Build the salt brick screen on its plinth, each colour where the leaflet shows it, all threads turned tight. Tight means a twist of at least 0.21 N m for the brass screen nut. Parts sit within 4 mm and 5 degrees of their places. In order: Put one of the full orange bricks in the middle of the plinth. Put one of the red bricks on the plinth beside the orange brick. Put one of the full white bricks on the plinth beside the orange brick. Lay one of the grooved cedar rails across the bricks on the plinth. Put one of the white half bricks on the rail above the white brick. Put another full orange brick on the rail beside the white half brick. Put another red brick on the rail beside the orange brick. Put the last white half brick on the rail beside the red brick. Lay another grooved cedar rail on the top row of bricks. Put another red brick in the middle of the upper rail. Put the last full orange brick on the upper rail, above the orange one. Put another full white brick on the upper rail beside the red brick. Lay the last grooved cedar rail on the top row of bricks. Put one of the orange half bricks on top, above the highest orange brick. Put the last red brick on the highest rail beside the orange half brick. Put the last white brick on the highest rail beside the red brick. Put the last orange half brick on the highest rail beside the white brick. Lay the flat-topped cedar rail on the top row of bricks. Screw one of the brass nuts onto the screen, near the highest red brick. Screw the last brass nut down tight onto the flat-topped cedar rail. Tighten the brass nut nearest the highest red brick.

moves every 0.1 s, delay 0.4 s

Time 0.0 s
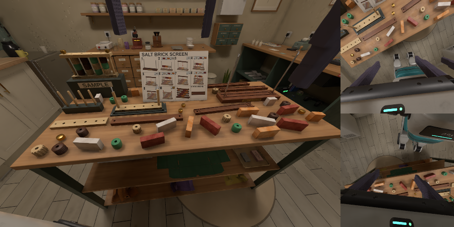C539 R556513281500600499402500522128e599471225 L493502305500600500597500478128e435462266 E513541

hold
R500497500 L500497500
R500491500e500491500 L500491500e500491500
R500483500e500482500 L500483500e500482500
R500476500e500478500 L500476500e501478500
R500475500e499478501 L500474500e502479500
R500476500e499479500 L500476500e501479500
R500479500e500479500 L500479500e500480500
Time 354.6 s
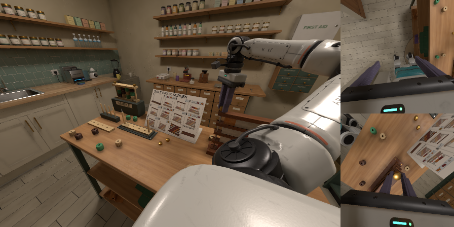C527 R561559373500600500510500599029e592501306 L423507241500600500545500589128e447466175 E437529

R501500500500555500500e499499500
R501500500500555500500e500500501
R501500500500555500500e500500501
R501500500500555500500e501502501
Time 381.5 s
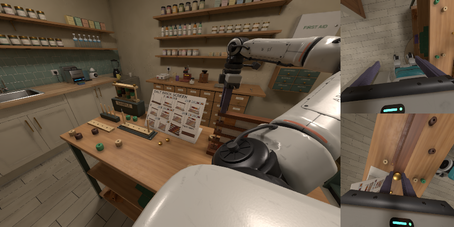C527 R561560373500600499452499412030e591499305 L423507241500600500545500589128e447466175 E437529

hold
R500499500500501500511
hold
hold
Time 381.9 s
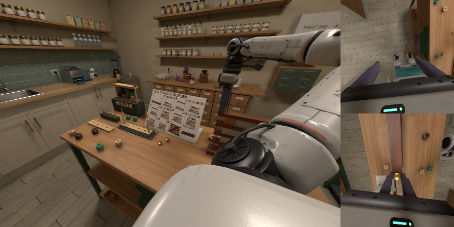C527 R561560373500600499438499421029e589497304 L423507241500600500545500589128e447466175 E437529

hold
R500500500500500500500
hold
R500501500500497500500
R500500500500480500500
R500500500500462500500
R500500500500454500500e509518506
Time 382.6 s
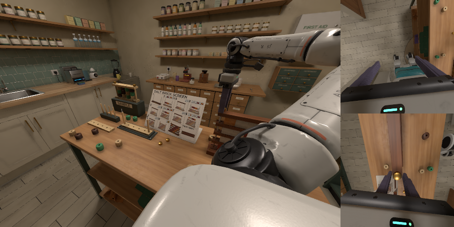C527 R561559373500600499438499421040e589497304 L423507241500600500545500589128e447466175 E437529

R500500500500453500500
R500500500500453500500
R500500500500453500500
R500500500500453500500e505515506
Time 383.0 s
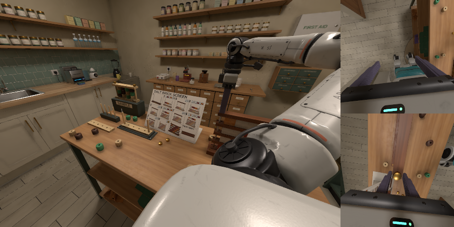C527 R561560373500600499472499404040e592501306 L423507241500600500545500589128e447466175 E437529

R500500500500453500500
R500500500500453500500
R500500500500456499500
R500500500500473499500
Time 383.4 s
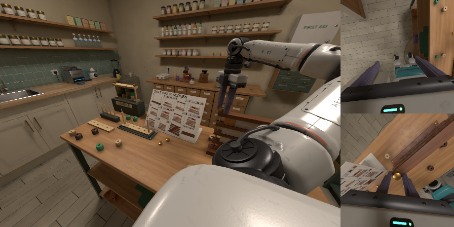C527 R561560373500600499542499409040e594508308 L423507241500600500545500589128e447466175 E437529

R500500500500490500500
hold
R500500500500500500460
hold
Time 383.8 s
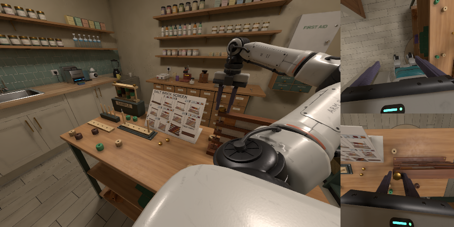C527 R561560373500600499588499453040e595512310 L423507241500600500545500589128e446466175 E437529

hold
hold
hold
hold
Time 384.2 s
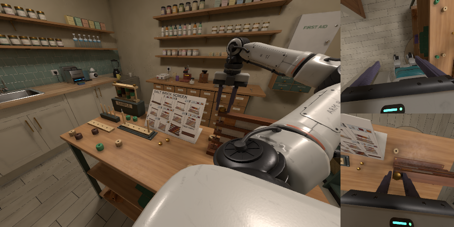C527 R561560373500600499590500457040e595512310 L423507241500600500545500589128e446466175 E437529

R501500500500504500500
R501500500500520500500e500499499
R501500500500538500500
R500500500500547500500
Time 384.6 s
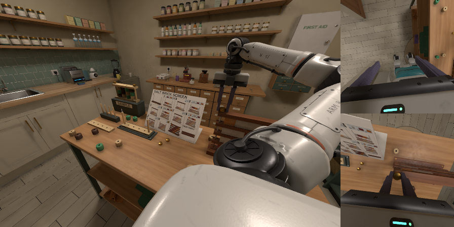C527 R561560373500600499590500457029e595512310 L423507241500600500545500589128e446466175 E437529

R500500499500548500500
R500500499500548500500
R500500500500549500500e495487496
R500500500500549500500
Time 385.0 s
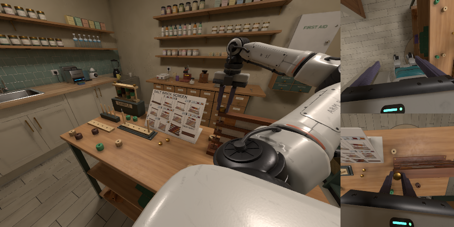C527 R561560373500600499568500427030e594509309 L423507241500600500545500589128e447466175 E437529

R500500500500548500500
R500500500500548500500
R500500500500545500500e493487496
R500500500500529500500
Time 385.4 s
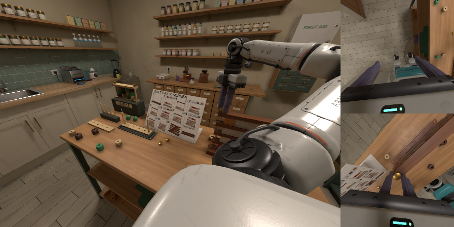C527 R561560373500600500503500400030e592503306 L423507241500600500545500589128e447466175 E437529

hold
hold
hold
R500500500500500500513
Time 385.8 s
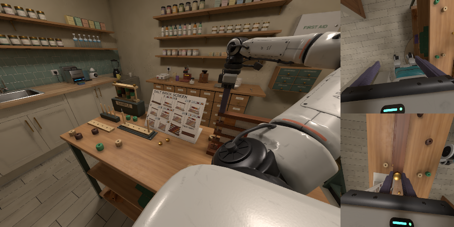C527 R561560373500600499441500419030e589497304 L423507241500600500545500589128e447466175 E437529

hold
hold
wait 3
R500493500
R500480500
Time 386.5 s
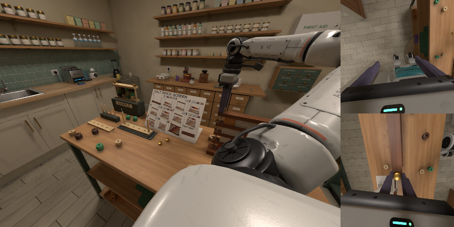C527 R561560373500600499438499421037e589497304 L423507241500600500545500589128e447466175 E437529

R500471500500496500500
R500469500500488500500
R500476500500479500500
R500490500500472500500
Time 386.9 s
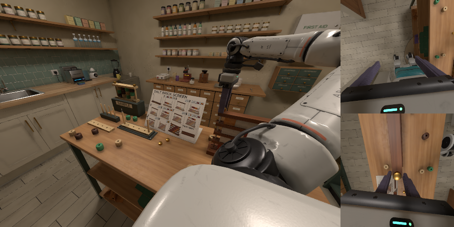C527 R561556373500600499438499422042e588496304 L423507241500600500545500589128e446466175 E437529

R500499501500469500500
R500502501500468500500e506513507
R499501501500468500500
R499501500500468500500
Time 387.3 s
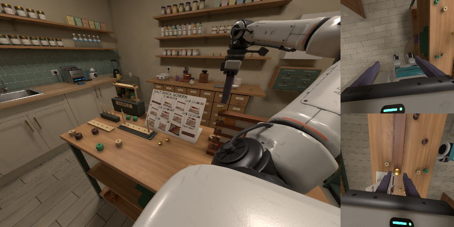C527 R561546373500600499458500409042e588495305 L423507241500600500545500589128e447466175 E437529

R500501500500468500500
R500502500500468500500
R499502501500468500500
R499501501500467500500e503512507
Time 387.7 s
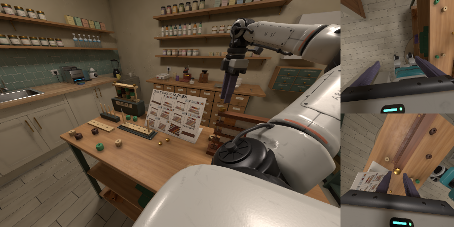C527 R560546374500600499505499400042e590500308 L423507241500600500545500589128e446466175 E437529

R499501500500467500500
R500501500500468500500e500499500
R500501500500468500500
R500501500500468500500
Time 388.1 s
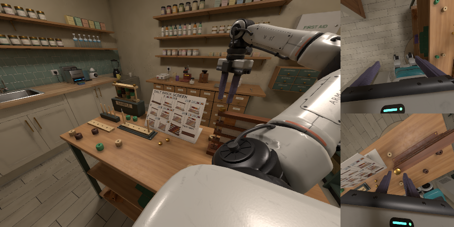C527 R560547374500600499557500418042e591505310 L423507241500600500545500589128e447466175 E437529

R499501501500467500500e500501501
R499501501500467500500e498496499
R500501500500468500500
R500501500500468500500e500500500
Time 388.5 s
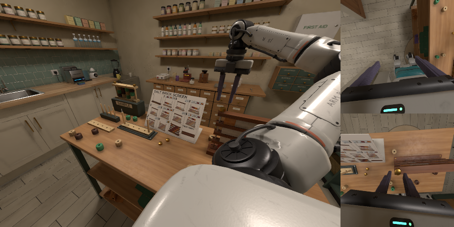C527 R560548374500600499589500454042e592506311 L423507241500600500545500589128e447466175 E437529

R500501501500468500500e499497499
R499501501500468500500
R499501500500468500500
R500501500500467500500e500498498
